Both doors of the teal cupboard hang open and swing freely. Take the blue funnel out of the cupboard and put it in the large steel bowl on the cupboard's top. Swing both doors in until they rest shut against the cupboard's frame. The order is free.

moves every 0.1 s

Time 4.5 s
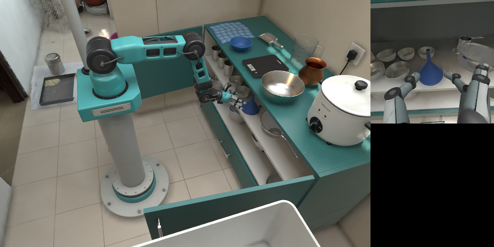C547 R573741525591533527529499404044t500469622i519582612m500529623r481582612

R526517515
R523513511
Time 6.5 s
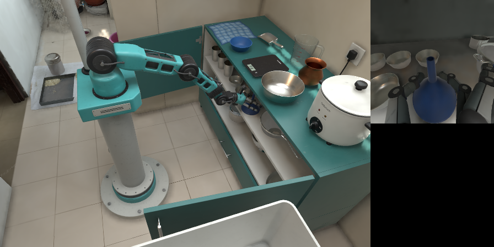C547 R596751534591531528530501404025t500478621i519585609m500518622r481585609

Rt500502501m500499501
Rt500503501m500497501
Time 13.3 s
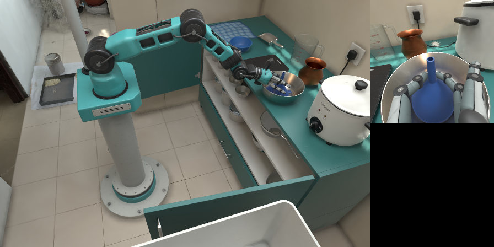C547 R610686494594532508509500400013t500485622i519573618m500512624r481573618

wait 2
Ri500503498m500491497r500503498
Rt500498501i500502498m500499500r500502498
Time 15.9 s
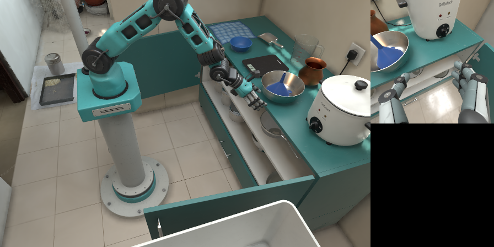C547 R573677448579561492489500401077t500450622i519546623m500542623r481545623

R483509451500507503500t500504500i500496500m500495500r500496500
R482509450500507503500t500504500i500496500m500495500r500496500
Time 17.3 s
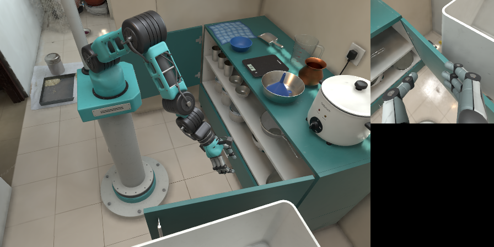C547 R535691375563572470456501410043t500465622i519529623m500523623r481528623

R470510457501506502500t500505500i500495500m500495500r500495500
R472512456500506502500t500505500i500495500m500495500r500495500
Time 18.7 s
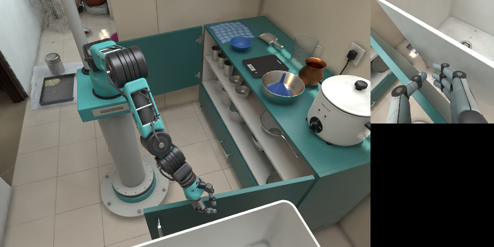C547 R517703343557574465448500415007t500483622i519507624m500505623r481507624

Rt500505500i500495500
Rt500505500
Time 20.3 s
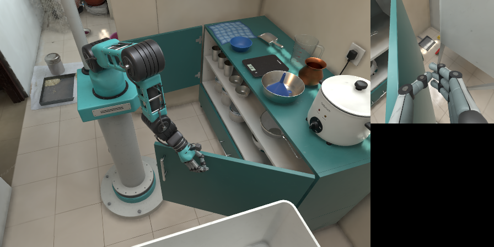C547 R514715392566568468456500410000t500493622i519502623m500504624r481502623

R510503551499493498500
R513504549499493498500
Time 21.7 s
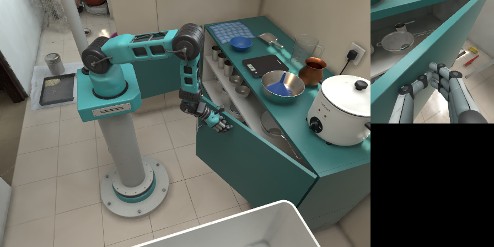C547 R547722451580559489486500401000t500493621i519501623m500504624r481501623

R524502522499496498500
R524502520499497498500
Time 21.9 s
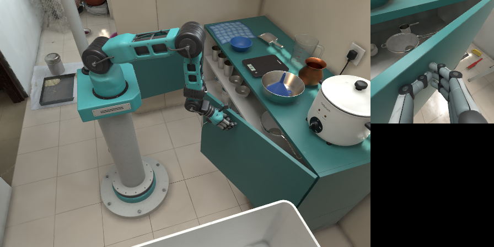C547 R552722455581558491489500401000t500493621i519502623m500504624r481501623

R525501519500497499500i500497500m500495498r500498500
R524501517500497500500i500499499m500496498r500499500
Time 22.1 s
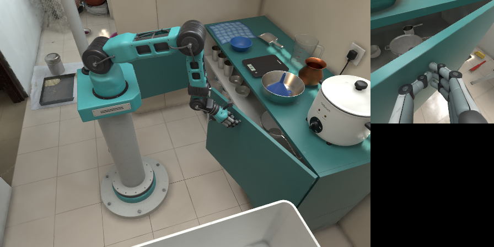C547 R558722459582557493491500400000t500493621i519501623m500504624r481501623

R523500515500497500500i500497499m500495498r500498500
R522499514i500500499m500497499r500501500
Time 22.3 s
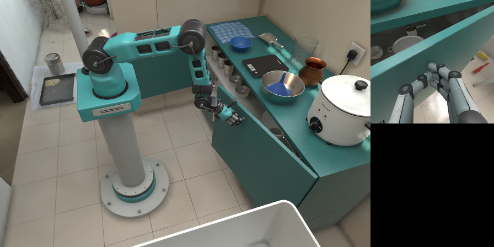C547 R563722462582557494493500400000t500493622i519500622m500504624r481500623

R522499513500498500500i500501500m500497498r500501500
R521500512500498500500t500502499r500501500
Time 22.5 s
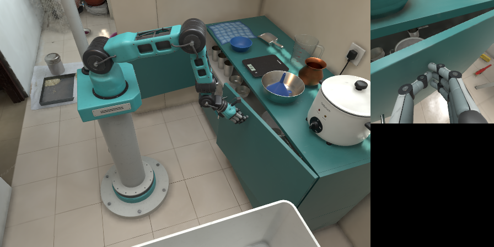C547 R568722465582557496494500400000t500493621i519500622m500505624r481501623

R520500510500498500500
R519499509
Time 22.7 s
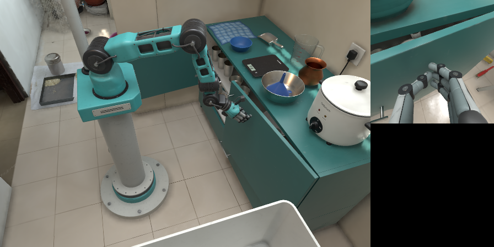C547 R572722467582558497496500400000t500493622i519501622m500505624r481501623

R518499508500499500500m500497499
R516500507500498500500
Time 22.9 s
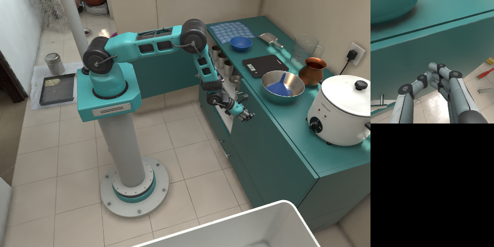C547 R576722469582558497497500400000t500493621i519501622m500505624r481501623

R515501507
R514501506t500503499m500496499
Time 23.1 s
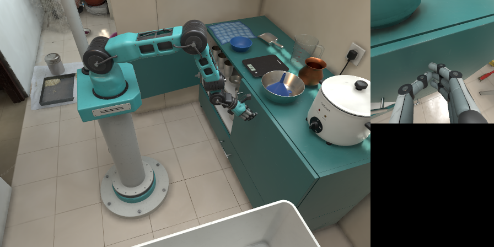C547 R580722471582558498498500400000t500493621i519501622m500505624r481501623

R513500506
R511500505500499500500
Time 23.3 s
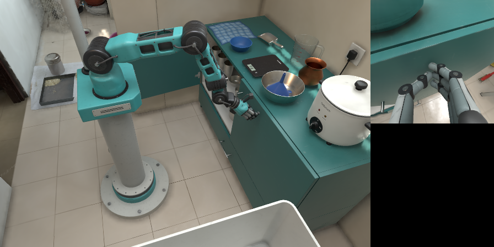C547 R582722472582558498498500400000t500493621i519501622m500505624r481501623

R506500503
R502500501
hold
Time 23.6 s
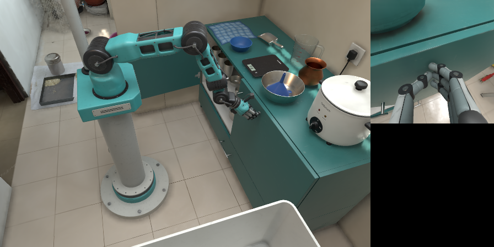C547 R583722472582558499498500400000t500493622i519501622m500505624r481501623

hold
R492496505
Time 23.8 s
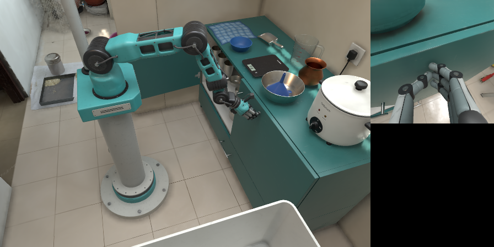C547 R583722473582557499498500400000t500493622i519501622m500505624r481501623

R482492511500498500500
R472489519500497500500
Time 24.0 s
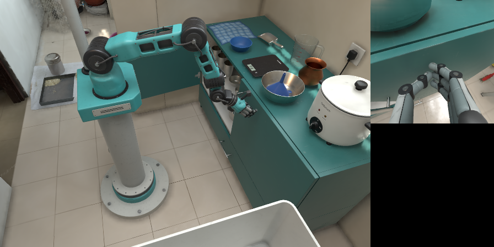C547 R578720476582557500500500400000t500493622i519501622m500505624r481501623

R467488527500496500500
R470489537500494501500
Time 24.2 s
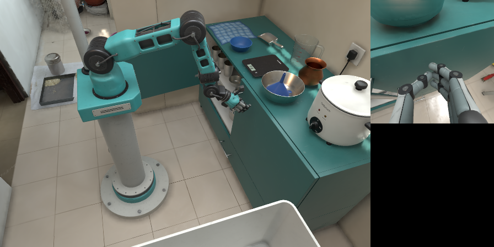C547 R570717483582558503504500400000t500493622i519501622m500505624r481501623

R476492545500492502500
R481494549499492502500
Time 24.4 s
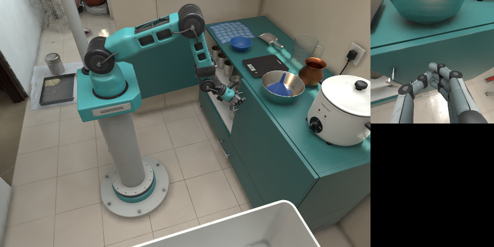C547 R565716493580559508510500400000t500493622i519501622m500505624r481501623

R483495551499492501500
R483495552500491501500
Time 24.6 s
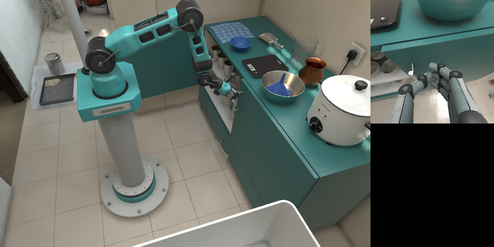C547 R562715505579559513516499401000t500493622i519501622m500505624r481501623

R483495551500491502500
R481496550499491502500
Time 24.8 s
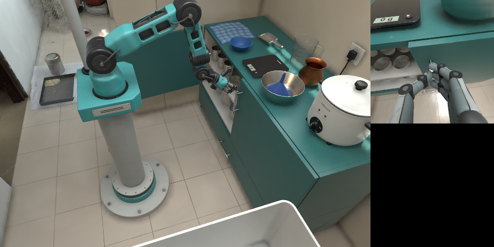C547 R558714516577561518523499403000t500493622i519501622m500505624r481501623

R479495549499492502500
R478495549499492502500
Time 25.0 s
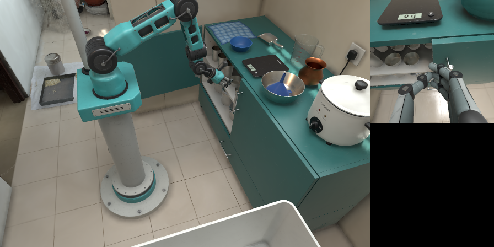C547 R553712527575562522529499404000t500493622i519501622m500505624r481501623

R477495548499492502500
R476495547500492502500
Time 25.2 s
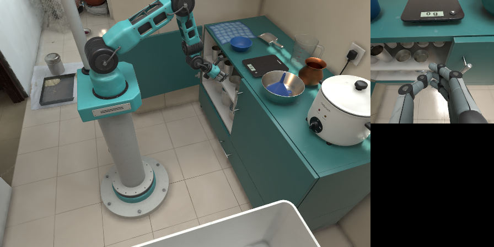C547 R548712538573563526535499406000t500493622i519501622m500505624r481501623

R475495547500492501500
R474495547499492501500
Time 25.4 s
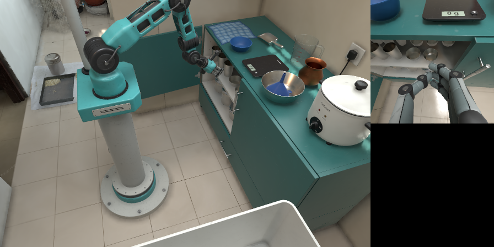C547 R542710549571564530540499409000t500493622i519501622m500505624r481501623

R473495547499492502500
R472495545499492502500
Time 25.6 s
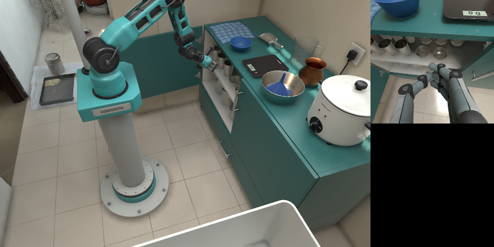C547 R536709559568565534546499411000t500493622i519501622m500505624r481501623

R470495544499492501500
R469494543499492501500
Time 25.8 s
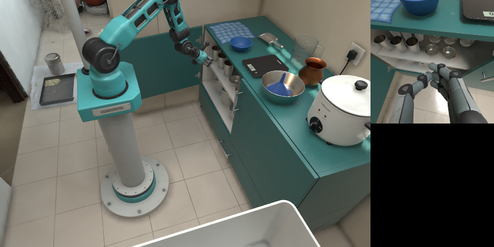C547 R529708569565566538551498414000t500493622i519501622m500505624r481501623

R468495544499492502500
R468495543499492501500
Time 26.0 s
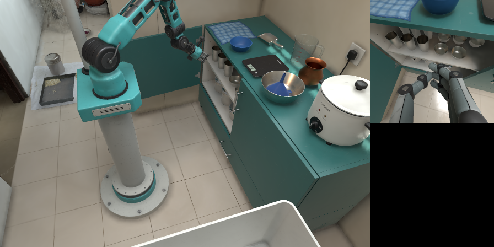C547 R522707578562567541556498417000t500493622i519501622m500505624r481501623

R466494542500492501500
R465494540499493502500
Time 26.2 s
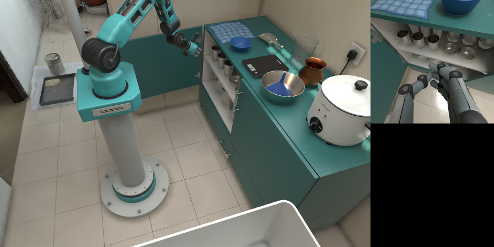C547 R514706588559568544561499421000t500493622i519501622m500505624r481501623

R464494540499493502500
R464494539499492501500
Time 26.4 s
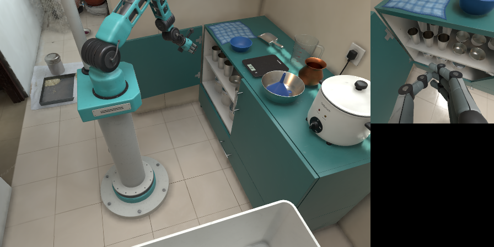C547 R506704597556569547565499424000t500493622i519501622m500505624r481501623

R463494538499492501500
R461494537499493501500
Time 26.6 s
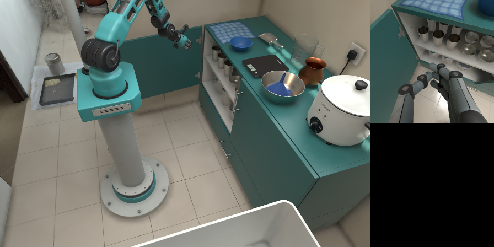C547 R498703605552570549570498428000t500493622i519501622m500505624r481501623

R460494536499493501500
R460494535500493501500
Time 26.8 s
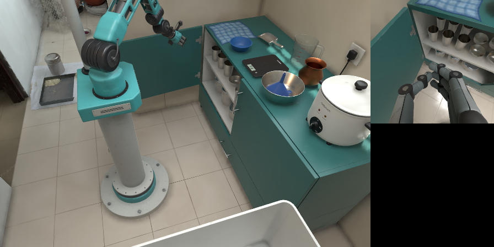C547 R489702613549570551573498432000t500493622i519501622m500505624r481501623

R459494534499493501500
R458494533499492501500
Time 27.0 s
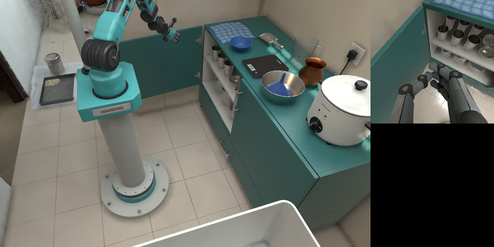C547 R480700621546571553577498436000t500493622i519501622m500505624r481501623

R458494532499492502500
R456494531499493502500
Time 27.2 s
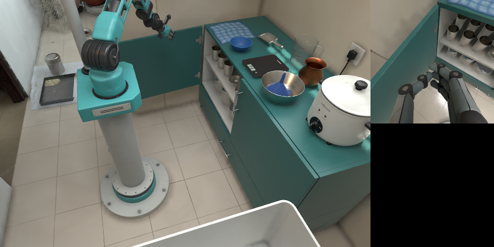C547 R470699628542572555581499441000t500493622i519501622m500505624r481501623

R455493530499493501500
R455493528499493501500
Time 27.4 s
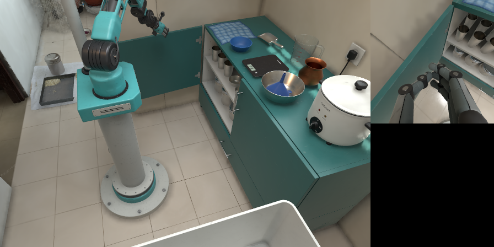C547 R460697634538573557584499445000t500493622i519501622m500505624r481501623

R455494528499493501500
R455497528499493501500
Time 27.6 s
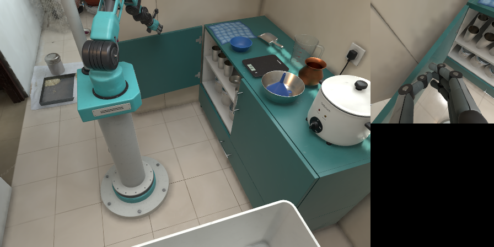C547 R450696641535573558586499449000t500493622i519501622m500505624r481501623

R454500528500494501500
R456505528500495501500
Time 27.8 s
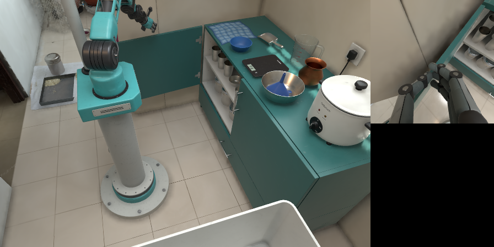C547 R440697647532574560588500453000t500493622i519501622m500505624r481501623

R460509527500496500500
R466511525500498500500
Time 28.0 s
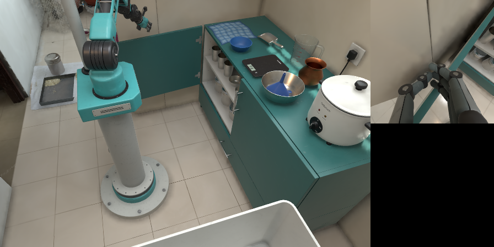C547 R431699653530574560590500456000t500493622i519501622m500505624r481501623

R472512522500499501500
R481510516
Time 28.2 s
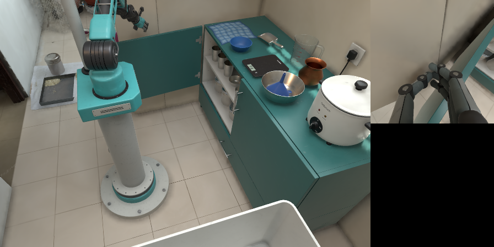C547 R426701657529574560590500456000t500493622i519501622m500505624r481501623

R489506510
R494503505
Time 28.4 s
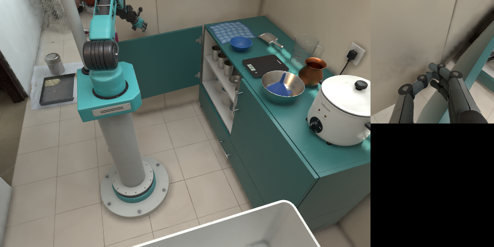C547 R424702659529574560590500456000t500493622i519501622m500505624r481501623

hold
hold
hold
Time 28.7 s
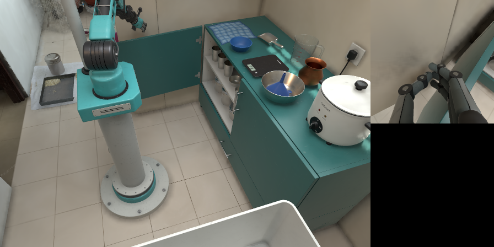C547 R423703659529574560590500456000t500493622i519501622m500505624r481501623

R500509500
R500520500500499500500
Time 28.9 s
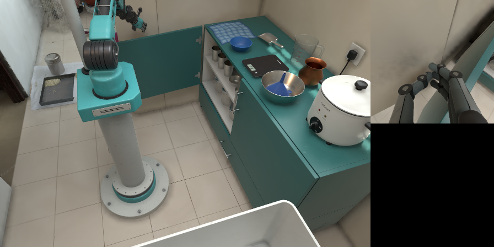C547 R424704659529574560590501456000t500493622i519501622m500505624r481501623

R501526497
R502526491
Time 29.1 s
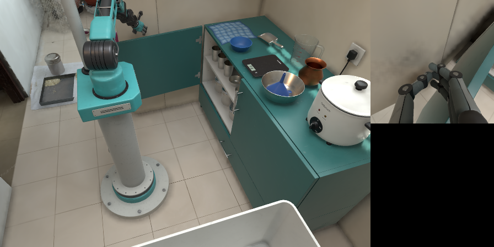C547 R424710659529574561590500457000t500493622i519501622m500505624r481501623

R506518477501499499500
R512509463501499499500
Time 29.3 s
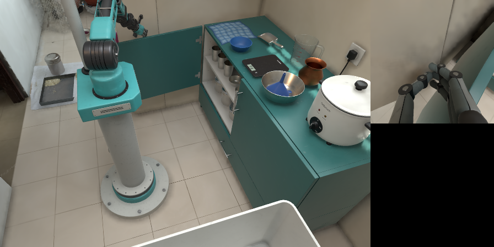C547 R425713655529574561590500457000t500493622i519501622m500505624r481500622

R517505453502500499500
R519500452503500499500
